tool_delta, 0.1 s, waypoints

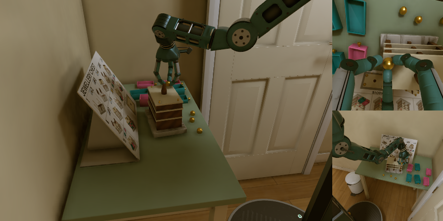R 5 376 917, 0 100 0, -22 0 -98, 23, tips 0 -20 152, 17 10 152, -18 10 153. Base. Camera 1331, 0 49 87, 100 1 0

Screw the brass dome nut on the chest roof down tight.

R499500500500500421502t500499500i501501500m499500500 B500500500
